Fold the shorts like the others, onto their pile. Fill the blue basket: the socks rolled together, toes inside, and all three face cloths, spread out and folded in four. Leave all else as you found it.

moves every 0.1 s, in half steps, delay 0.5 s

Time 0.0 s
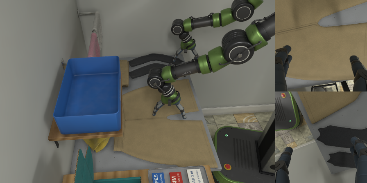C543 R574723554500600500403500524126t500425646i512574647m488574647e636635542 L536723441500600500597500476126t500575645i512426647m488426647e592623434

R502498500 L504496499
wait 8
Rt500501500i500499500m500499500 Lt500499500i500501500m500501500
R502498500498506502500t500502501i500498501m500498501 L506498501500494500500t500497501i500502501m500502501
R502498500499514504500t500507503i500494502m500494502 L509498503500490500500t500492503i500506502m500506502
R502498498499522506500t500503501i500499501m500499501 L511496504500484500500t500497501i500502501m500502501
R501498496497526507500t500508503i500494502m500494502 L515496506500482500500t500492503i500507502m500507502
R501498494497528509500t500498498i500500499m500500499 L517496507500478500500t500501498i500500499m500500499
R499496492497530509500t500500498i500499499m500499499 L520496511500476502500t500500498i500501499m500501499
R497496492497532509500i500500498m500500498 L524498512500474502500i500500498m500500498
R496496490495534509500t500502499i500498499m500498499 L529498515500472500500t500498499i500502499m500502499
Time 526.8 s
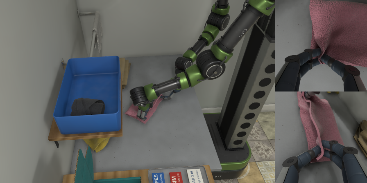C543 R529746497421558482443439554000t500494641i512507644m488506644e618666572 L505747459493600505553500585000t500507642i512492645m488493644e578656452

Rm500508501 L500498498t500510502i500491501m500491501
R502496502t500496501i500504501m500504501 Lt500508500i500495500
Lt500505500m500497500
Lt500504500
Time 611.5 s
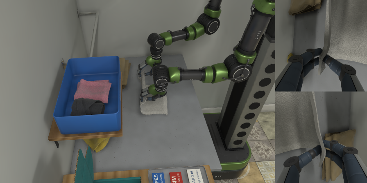C543 R500726520439579494421439496000t500495642i512508645m488508645e597664560 L502725470441575529579561504000t500506646i512495647m488496647e607665458

R462548500500500494500 L462548498500500492500
R470538500500500494500 L470538500
R482522501 L482522499
R492510500500500498500 L492510500500500498500
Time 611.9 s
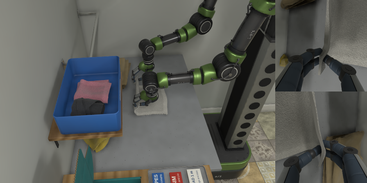C543 R491735520444583494417444496000t500495642i512508645m488508645e585660556 L493735469445579529583556504000t500507646i512495647m488496647e594662457

hold
hold
L502498500
hold
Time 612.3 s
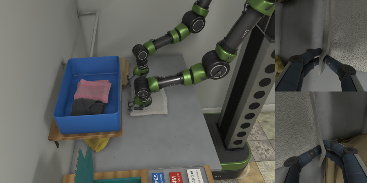C543 R485742520447585494415447496000t500495642i512508645m488508645e576656553 L487742469448581529585553504000t500506646i512495647m488496647e583659456

hold
hold
hold
L504496500
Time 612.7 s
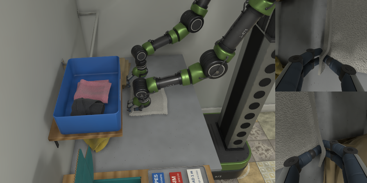C543 R485743520447585494415447496000t500495642i512508645m488508645e575656552 L487743469448581529585553504000t500506646i512495647m488496647e582658456

R502498502
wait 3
R512492503500500502500 L510492501498498502500
R524486505498500506500 L520486501496498506500
R540480506496498508500 L536478502495496508500
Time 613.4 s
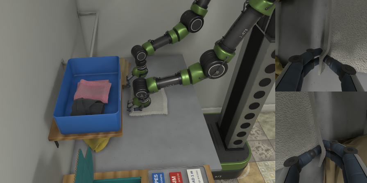C543 R485743520447585494415447496000t500495642i512508645m488508645e575656552 L487742469449581529585553504000t500506646i512495647m488496647e582659456

R553476507497498510500 L546476503495496510500
R557478507499498510500 L552478503497498510500
R557484507499500510500 L554484503498498508500
R555490507498500508500 L554490503498500508500
R555494507498500508500 L554494503498500508500
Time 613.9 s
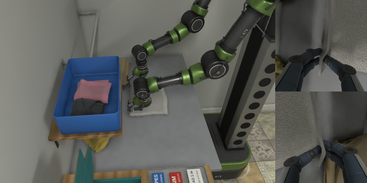C543 R486742520446584494416446496000t500495642i512508645m488508645e580658554 L488741469447580528584554504000t500506646i512495647m488496647e587660457

R557496507500500508500 L556496503498500508500
R559496506500500508500 L558496500500500508500
R559500506501500510500 L560498500501500510500
R560504506499500510500 L560502500501500510500
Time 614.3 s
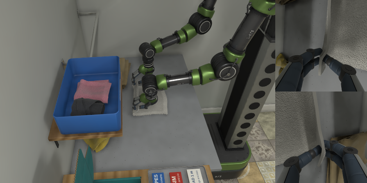C543 R495738521441581493419441496000t500495642i512508645m488508645e592662558 L496738470443578525581559504000t500506646i512495647m488496647e600664458

R561510506499500510500 L560508502499500512500
R562512506499500510500 L560512502499500510500
R561516506501500510500 L560516502499500510500
R559518506501500510500 L558518500499500510500
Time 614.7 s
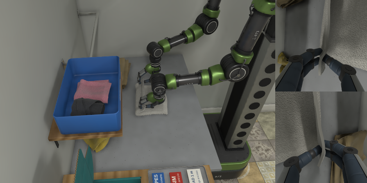C543 R504738521438578492422438497000t500495642i512508645m488508645e602665562 L505738470439575525578562504000t500506646i512495647m488496647e611665458

R559520506501500510500 L558520500499500512500
R559522506499500510500 L558522500499500510500
R558524504499500510500 L558524500501500510500
R556526505499500510500 L556524501501500510500
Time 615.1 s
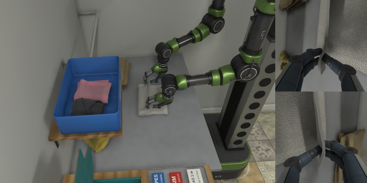C543 R513739522434575492425433497000t500495642i512508645m488508645e612666567 L515739471435572525575566503000t500506646i512495647m488496647e623666458

R546524505500500508500 L546522501501500510500
R536518504500500508500 L536518500498500508500
R522512505
L512506499
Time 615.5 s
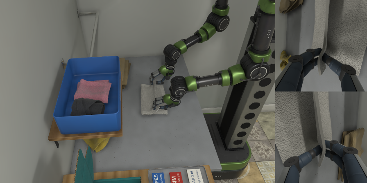C543 R522742522430571492429429497000t500495642i512508645m488508645e619666572 L524742471431568525571570503000t500506646i512495647m488496647e633665458

hold
hold
hold
R504500502 L504500500500498500500
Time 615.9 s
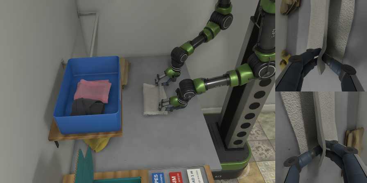C543 R529745523426567492433426497000t500495642i512508645m488508645e623665575 L531745471428565525567574503000t500506646i512495647m488496647e639663459

L508502502498498500500
R506500502 L512502501
Rt500513494i500488495m500488495 L512502503498498500500t500474485
R504500502t500510495i500491496m500490496 L510500501t500481489i500515492m500514492
Rt500507497i500492497m500492497 Lt500494496i500504497m500503497
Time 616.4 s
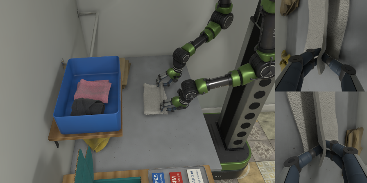C543 R530746523426567492433426497000t500495642i512508645m488508645e624665576 L532745471428564525567574503000t500506646i512495647m488496647e640663458

Rt500506498i500494498m500493498 Lt500504499i500496499m500495499
Rt500504499i500495498m500495498 Lt500505500i500495500m500494500
Rt500503499i500496498m500496498 Lt500505500m500494500
Rt500502500i500497499m500497499 Li500497500m500497500
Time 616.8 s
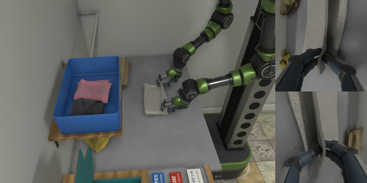C543 R531746523426567492433426497000t500495642i512508645m488508645e624665576 L533746472427565524567574503000t500507646i512495647m488496647e641663458

Rt500500501i500498499m500498499 Lt500501500i500499500m500499500
Rt500499501i500498500 Lt500502500i500498500m500498500
R502496500t500498501i500499500m500499500 L502496500
Rt500493501i500503500m500503500 Lt500503500i500497500m500496500
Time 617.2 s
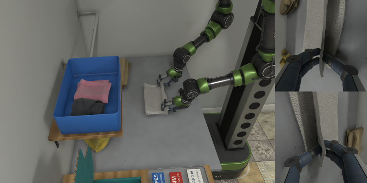C543 R531746523426567492433426497000t500495642i512508645m488508645e624665576 L534746472427565523567574503003t500510645i512490647m488491647e642663458

R502494500t500491502i500505501m500505501 L502494500t500503500i500497500m500497500
R500494500t500492502i500505501m500505501 L500494500t500504500i500496500m500496500
R500494500t500493501i500506501m500506501 L500494500
R502494500 L500494500t500504500i500496500m500496500
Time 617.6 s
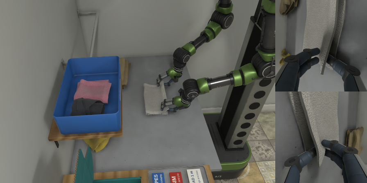C543 R531746523426567492433426497000t500494643i512509646m488509646e624665576 L534746472427565523567574503007t500513645i512488647m488488646e642663458

R504494500500500496500t500496500i500504500m500505500 L504494502500500496500
R510496499499500490500t500497500i500503500 L510494501499500490500t500503500i500496500m500497500
R516496501499500484500t500497500i500503500m500503500 L518496501501500484500
R522496501501500482500t500497500i500504500m500503500 L522496501501500482500t500503500i500497500m500497500
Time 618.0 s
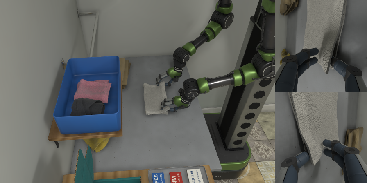C543 R531745523426567492433426497011t500485645i512513647m488513647e624665576 L534745472427565523567574503015t500516645i512485647m488485646e642663458

R528496502501500480500t500497500m500503500 L528496500501500480500
R530496502501500478500t500497500i500504500m500504500 L530496502501500480500t500503500i500497500m500497500
R530496502501500480500 L530496502501500480500
R528494500501500482500t500497500i500503500m500503500 L528494502501500482500t500503500i500497500m500497500
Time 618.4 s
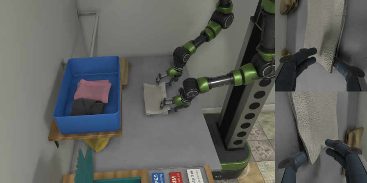C543 R532744523428569492431428497020t500481645i512518647m488518647e624665576 L534744472429567523569572503022t500520645i512481647m488481647e642663458

R524482501t500497500 L524482501
R522466501t500496500i500503500m500503500 L520466501t500503500i500497500m500496500
R518446501 L520448501
R516434501t500497500i500504500m500504500 L516432501t500504500i500496500m500496500
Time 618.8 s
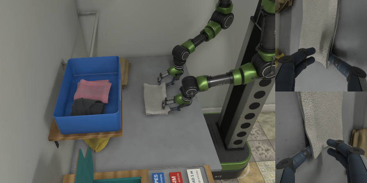C543 R536744523436577492423436497028t500477645i512522647m488522647e624665576 L539744472437574523577564503028t500523645i512478647m488478647e642663458

R514434501 L514434501t500503500
R510444499 L510442501t500502500
R506464500 L506464502
hold
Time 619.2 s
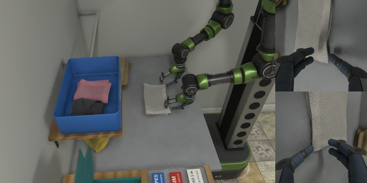C543 R540741523441581492419441497034t500473646i512525647m488525647e626665577 L542741472442578524581559504034t500526645i512475647m488475647e644662458

hold
hold
hold
R502498506500500502500 L498498500504488494500
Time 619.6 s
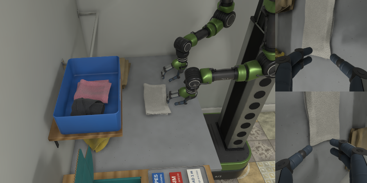C543 R542731523441581492419441497040t500471646i512528647m488528647e628664579 L545731472442578524581559504040t500529646i512472647m488472647e648661458

R505498512500500504500t500499500 L496498500505478490500
R505500518 L494498498507470486500
R505500520500500504500 L492500498507470488500t500501500
R505500520500502506500 L492500498507472488500
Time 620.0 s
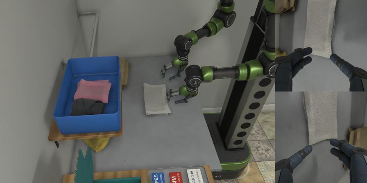C543 R542730523441581493419441497040t500471646i512528647m488528647e628664579 L545730472442578524581559504040t500529646i512472647m488472647e648661458

R507500522 L490500499507474490500
R508500526500502506500 L490500499507474488500
R508500528500500506500 L488500499509472487500i500499500m500499500
R508500530500500506500 L486500499509470485500
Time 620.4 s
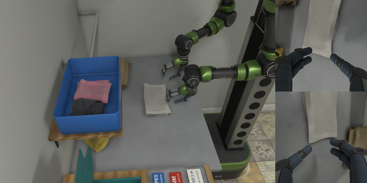C543 R542730525440580493420440497041t500470646i512528647m488528647e630664580 L544730472444581519583553516040t500529646i512472647m488472647e645662458

R508500532502500506500 L486500497509470485500
R508500534 L486500497509468485500
R510502535500502506500 L484502497509468485500t500501500
R510502535500502506500 L482502497509466485500
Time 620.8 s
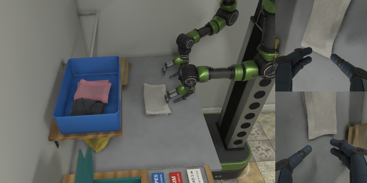C543 R543730529438578493422437497041t500470646i512528647m488528647e634663582 L542730472447584514583547531041t500530646i512472647m488472647e642663458

R510502537500502506500i500501500m500501500 L482502497509466485500
R510500537500500506500 L482500497509466485500
R510500539500500506500 L484502497509466485500i500499500m500499500
R512502539500500508500 L482502497509466485500
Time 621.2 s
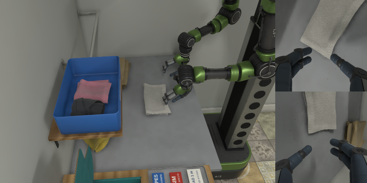C543 R544730534435576494424435497041t500470646i512528647m488528647e638661584 L540730471452587509579538548042t500530646i512471647m488471647e638664458

R510502539 L482502495509466485500
R510502537502502506500 L482502495509466483500
R510500537502502506500t500499500 L482502497509466485500
R510500537502502506500 L482502497509466483500
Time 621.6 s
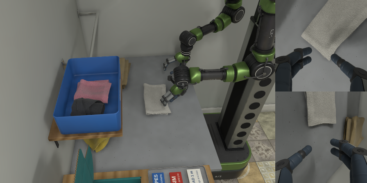C543 R546730541433574494426433497041t500470646i512529647m488529647e643660585 L537731471458591505571529564043t500531646i512471647m488471647e633665458

R510500537500502506500 L482502497509466485500
R510502535500502506500 L482502497509468485500
R510502533500500506500 L484504497509468485500t500501500i500499500m500499500
R510500531500500506500 L484504497509468487500
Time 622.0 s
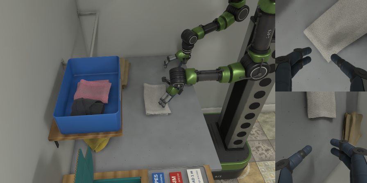C543 R547731547431572495428430497042t500470646i512529647m488529647e649658585 L534731470466594502560520578043t500531646i512470647m488470647e628665459

R510500531500500506500 L486504497509470487500
R508500530500502506500 L486504497507470488500
R508500526502502506500 L486504497507472488500
R505500524502502506500 L488504499507472488500
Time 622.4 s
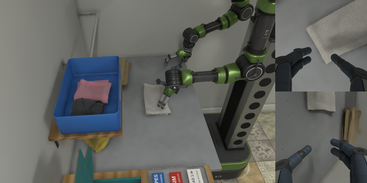C543 R548731553428569496431428497042t500470646i512529647m488529647e654656583 L531732469473596502546511588044t500531646i512470647m488470647e623666458

R505500522i500501500m500501500 L488506499507474488500
R505500520500500506500 L486516499507472488500
R507500518500500506500 L482528499509470487500
R505500512 L482544497509470487500
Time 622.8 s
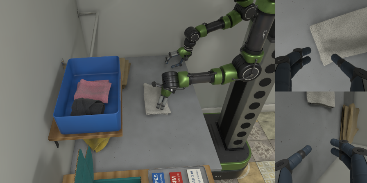C543 R550731557426567496433426498042t500470646i512529647m488529647e658654580 L528733469480598502530504595045t500532646i512470647m488469647e619666458

L482552497509470487500
L486552499507472488500
L488542499505476490500
L494526500504484494500
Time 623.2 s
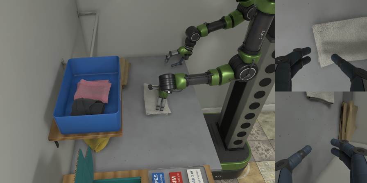C543 R550731561424565497435424497043t500470646i512530647m488530647e661653577 L526735469487599504515498599045t500532646i512470647m488469647e615666458

hold
hold
L502500500
R502500500
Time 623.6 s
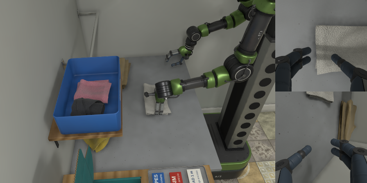C543 R550731562423564497436423497043t500470646i512530647m488530647e662652577 L524743469494600507499493600045t500532646i512470647m488469647e610665457

hold
L502504500
L502510500
L502516500
L500520500
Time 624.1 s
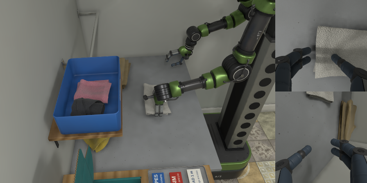C543 R550731562423564497436423497043t500470646i512530647m488530647e662652577 L523745469494600507496492600045t500532646i512470647m488469647e609665457

L500516500
hold
Lt500498500i500503499m500502500
L500504504502500500500t500494499i500506499m500504500
L500504506t500489498i500509498m500509499
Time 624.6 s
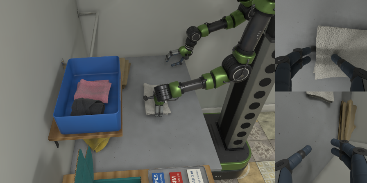C543 R550731562423564497436423497043t500470646i512530647m488530647e662652577 L523747469494600507496492600045t500532646i512470647m488469647e608665457

L500504508t500482495i500513497m500514497
L500504506502500500500t500483495i500513497m500514497
L500502506t500483494i500514496m500514496
L500500506502500500500t500490497i500510498m500510498
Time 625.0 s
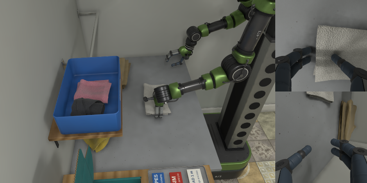C543 R551731562423564497436423497043t500470646i512530647m488530647e662652577 L523748469494600507496492600044t500531645i512471647m488470646e608665457

L502500506504500500500t500496500i500504500m500506500
L500500506t500500502i500501501m500503501
L502500506504500502500t500502502i500500501m500501501
L500500508504500502500t500500502i500501501m500502500
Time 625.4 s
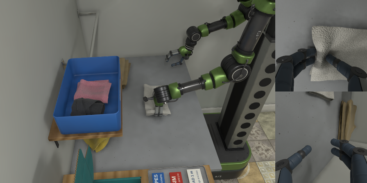C543 R550731562423564497436423497043t500470646i512530647m488530647e662652577 L523748470495599509496491600015t500515641i512484644m488481644e607665457

L502500508506500502500t500501502
L500500508506500500500t500497499i500504499m500505499
L500502506506500500500t500495499i500505499m500506499
L500502506506500500500t500490496i500509497m500510497
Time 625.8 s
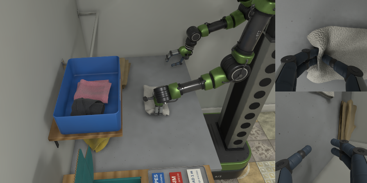C543 R551731562423564497436423497043t500470646i512530647m488530647e662652577 L523748471495599510496490599006t500511641i512488644m488486644e607665457

L500500506508500502500t500490496i500509497
L502500506508500502500t500485493i500513495m500514495
L502502504508500500500t500484492i500513495m500514494
L502502504506500500500i500513495m500514494
